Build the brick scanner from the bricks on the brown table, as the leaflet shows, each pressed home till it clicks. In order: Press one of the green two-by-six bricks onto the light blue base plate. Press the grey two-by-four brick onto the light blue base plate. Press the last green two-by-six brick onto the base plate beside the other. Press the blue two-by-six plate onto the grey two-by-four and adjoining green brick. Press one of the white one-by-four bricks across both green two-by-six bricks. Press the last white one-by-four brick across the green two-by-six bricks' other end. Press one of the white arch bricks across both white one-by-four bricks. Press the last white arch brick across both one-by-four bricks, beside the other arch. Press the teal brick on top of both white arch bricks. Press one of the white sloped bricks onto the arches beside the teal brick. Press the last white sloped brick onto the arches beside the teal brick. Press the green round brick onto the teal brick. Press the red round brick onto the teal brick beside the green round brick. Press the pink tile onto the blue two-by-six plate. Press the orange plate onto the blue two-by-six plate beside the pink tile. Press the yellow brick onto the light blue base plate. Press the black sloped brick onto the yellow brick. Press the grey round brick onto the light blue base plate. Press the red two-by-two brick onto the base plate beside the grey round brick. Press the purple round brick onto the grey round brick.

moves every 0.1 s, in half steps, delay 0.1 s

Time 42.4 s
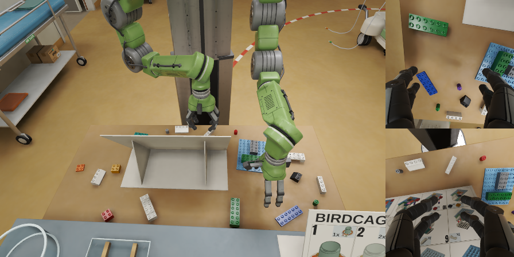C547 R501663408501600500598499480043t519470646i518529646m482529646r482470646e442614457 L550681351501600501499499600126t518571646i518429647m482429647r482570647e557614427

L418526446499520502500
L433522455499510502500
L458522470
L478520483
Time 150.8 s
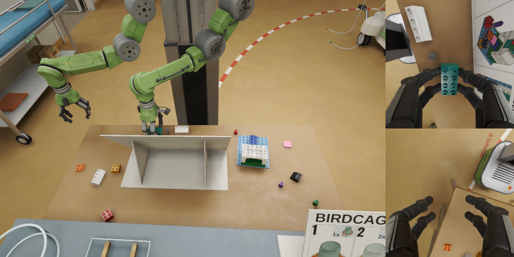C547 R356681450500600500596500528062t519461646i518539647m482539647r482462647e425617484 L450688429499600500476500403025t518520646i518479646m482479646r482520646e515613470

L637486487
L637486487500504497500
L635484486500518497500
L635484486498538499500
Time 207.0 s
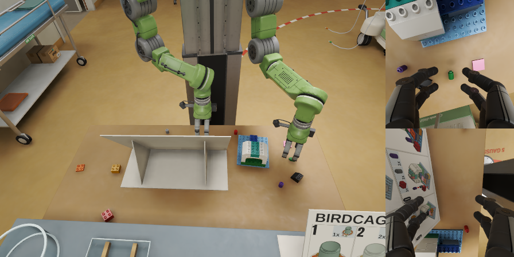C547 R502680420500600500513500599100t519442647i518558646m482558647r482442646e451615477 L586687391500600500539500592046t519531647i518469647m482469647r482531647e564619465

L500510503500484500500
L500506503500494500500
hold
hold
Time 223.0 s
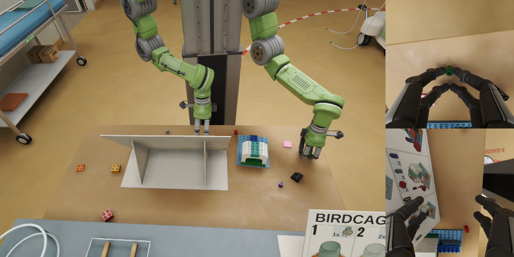C547 R502680420500600500513500599100t519442647i518558646m482558647r482442646e451615477 L604698395500600500479500402014t519514647i518484647m482493647r482508647e566617459

Lt500488495i500519492m500516491r500484491
L499496502t500486494i500520491m500517491r500483491
L494482501m500517491
L488464499
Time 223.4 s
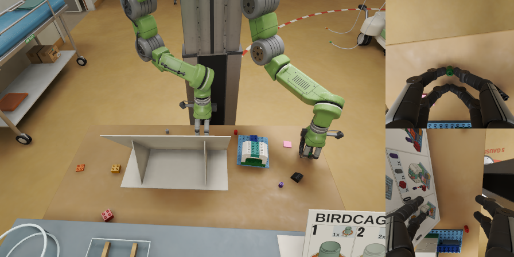C547 R502680420500600500513500599100t519442647i518558646m482558647r482442646e451615477 L604697395500600500479500402010t519513646i518487646m482495645r482506645e566617459

L468454493
L443452488
L415452482
L399454477502498501500
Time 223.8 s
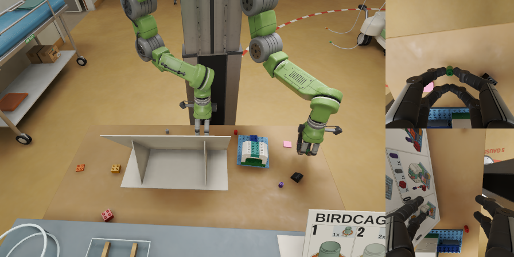C547 R502680420500600500513500599100t519442647i518558646m482558647r482442646e451615477 L598689393501600500479500402010t519513646i518487646m482495645r482506645e564615462

L389458477
L385460479
L383460485499498502500
L384460499
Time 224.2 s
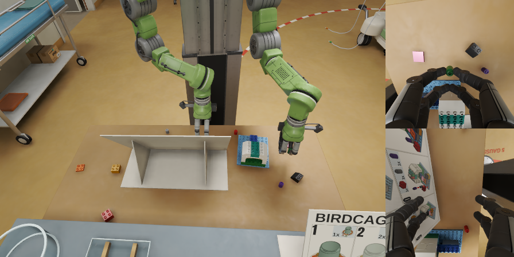C547 R502680420500600500513500599100t519442647i518558646m482558647r482442646e451615477 L576680388501600500480501402010t519513646i518487646m482495645r482506645e564614464

L395462527500498503500
L408464550500498503500
L427476557500498503500
L444492553
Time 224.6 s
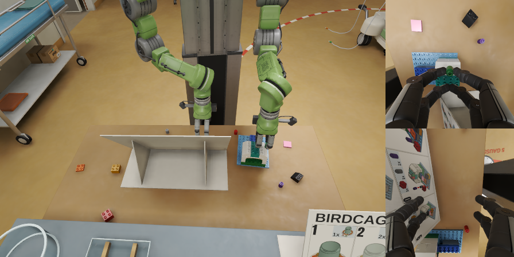C547 R502680420500600500513500599100t519442647i518558646m482558647r482442646e451615477 L554672392501600500481500402010t519513646i518487646m482495645r482506645e566613468

L467512533
L486524515
L496520505
L499508502
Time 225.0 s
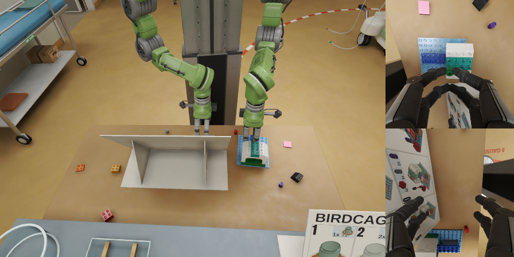C547 R502680420500600500513500599100t519442647i518558646m482558647r482442646e451615477 L546673399501600500482500402010t519513646i518487646m482495645r482506645e569613473

hold
hold
hold
hold
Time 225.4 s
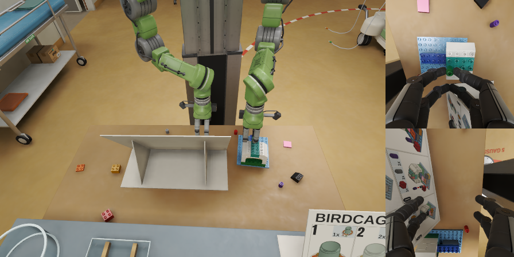C547 R502680420500600500513500599100t519442647i518558646m482558647r482442646e451615477 L546674400500600500482500402010t519513646i518487646m482495645r482506645e569613473

hold
L502502501
hold
L502504501
L502504501
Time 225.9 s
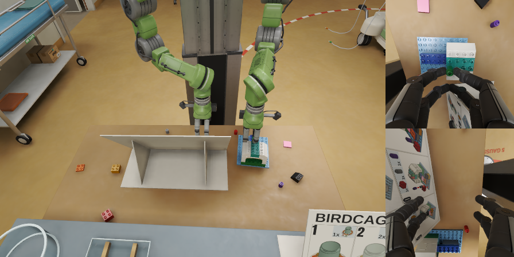C547 R502680420500600500513500599100t519442647i518558646m482558647r482442646e451615477 L546675400500600500482500402010t519513646i518487646m482495645r482506645e569613473

L499504502
L497504500
L497504500
L499504502
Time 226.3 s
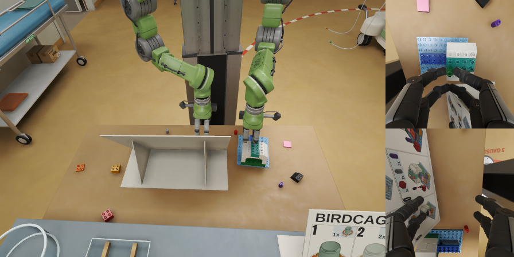C547 R502680420500600500513500599100t519442647i518558646m482558647r482442646e451615477 L546676400500600500482500402010t519513646i518487646m482495645r482506645e569613473

L499502502
L499500502
L499500502
L500500503
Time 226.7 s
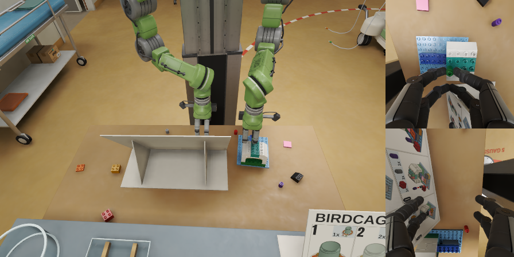C547 R502680420500600500513500599100t519442647i518558646m482558647r482442646e451615477 L545676400500600500482500402010t519513646i518487646m482495645r482506645e569613473

L503500502
L504500501
L503500500
L500500497i500518492
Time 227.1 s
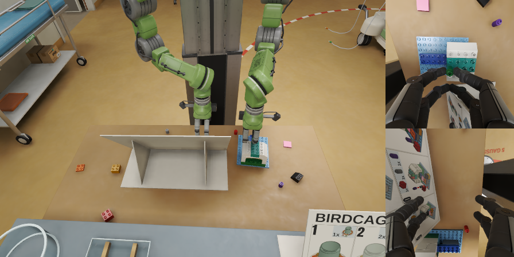C547 R502680420500600500513500599100t519442647i518558646m482558647r482442646e451615477 L546676400500600500482500402010t519513646i518487646m482495645r482506645e569613473

hold
L497500498
L496500502
hold
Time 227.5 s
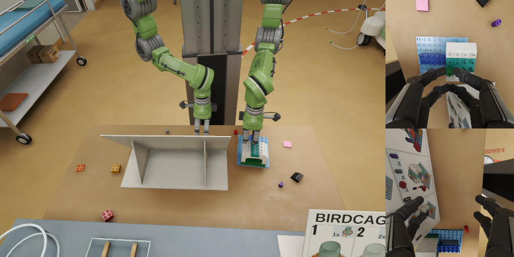C547 R502680420500600500513500599100t519442647i518558646m482558647r482442646e451615477 L546676399500600500482500402010t519513646i518487646m482495645r482506645e569613473

L500502503
L503502502
L502502501
L502504501
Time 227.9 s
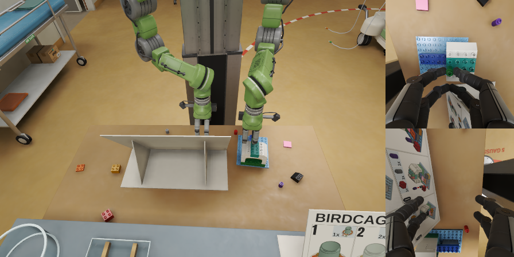C547 R502680420500600500513500599100t519442647i518558646m482558647r482442646e451615477 L545676400500600500482500402010t519513646i518487646m482495645r482506645e569613473

hold
hold
hold
L502504501
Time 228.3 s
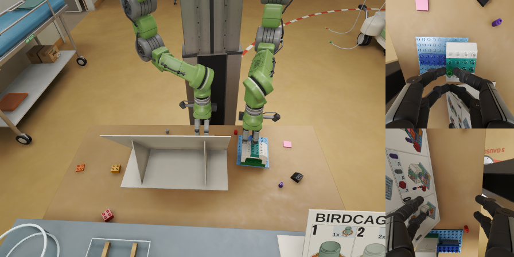C547 R502680420500600500513500599100t519442647i518558646m482558647r482442646e451615477 L546677400500600500482500402010t519512646i518487646m482495645r482506645e569614473

L502506501
L499506502
L499506502
hold
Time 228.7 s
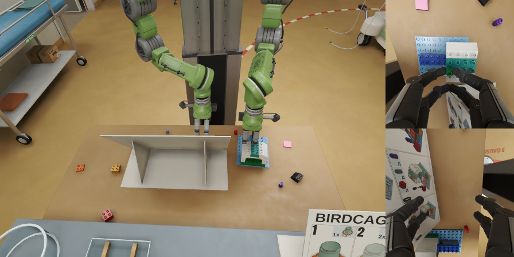C547 R502680420500600500513500599100t519442647i518558646m482558647r482442646e451615477 L545677400500600500482500402010t519512646i518487646m482495645r482506645e569614473

L502504501
L502502501
L502500501
hold
L502500501
hold
Lt500486494i500518493
Rt500502500i500497500m500497500r500503500 Lt500489495i500514495m500513494r500487494
Rt500508500i500491500m500492500r500509500 Lt500496498i500505498m500504498r500496498
Rt500511500i500487500m500488500r500512500 L500498500t500501500i500500499m500499500r500501500
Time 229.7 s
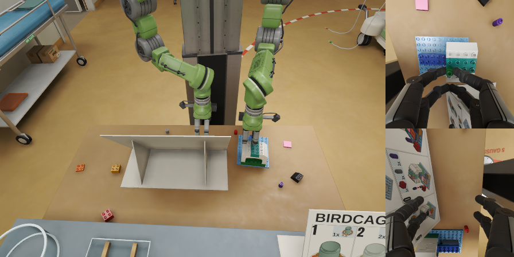C547 R502680420500600500513500599099t519442647i518557646m482557647r482443646e451615477 L546677400500600500482500402010t519512646i518486646m482495645r482506645e569614473

Rt500509500i500487500m500488500r500512500 Lt500501500i500499500m500499500r500501500
Rt500506500i500488500m500488500r500512500 Lt500502500i500499500m500499500r500502500
Rt500504500i500488500m500488500r500512500 Lt500502500i500498500m500498500r500502500
Rt500505500i500489500m500488500r500512500 Lt500505500i500495500m500493500r500507500
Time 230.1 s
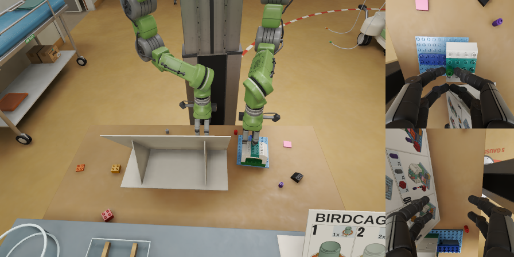C547 R502680420500600500513500599073t519454647i518542646m482543647r482457646e451615477 L546677400500600500482500402014t519515646i518484646m482493646r482508646e569614473

Rt500507500i500495500m500495500r500505500 Lt500507500i500492500m500487500r500512500
R503500502500498500500t500510500i500496500m500495500r500505500 Lt500505500i500495500m500488501r500511501
R518502509500488500500t500502500i500496500m500496500r500504500 L500498503i500498500r500508501
R535506514500476500500t500508499i500484497m500483497r500516497
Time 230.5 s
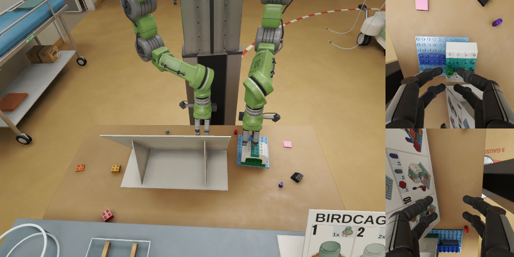C547 R502680420500600500513500599055t519462647i518533646m482534647r482466647e451615477 L546677400500600500482500402027t519521646i518478646m482482646r482518646e569614473

R546508519500458500500t500504500i500499500m500499500r500501500 L500496500m500498500
R551508519500440500500t500505500 L500490500
R557510522500426500500 L501474498
R560510527501416498500 L505460494
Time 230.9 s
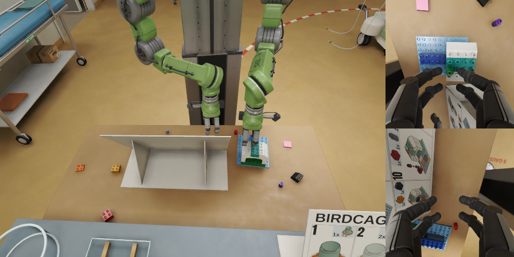C547 R511681423499600500484500599044t519468646i518528646m482528646r482472646e451616472 L546676400500600500482500402028t519522646i518478646m482478647r482521646e569613473

R563510526501412498500 L518454474
R563510526501414498500 L536462454
R563512524501416498500 L561482438
R560512524501418498500 L582502434
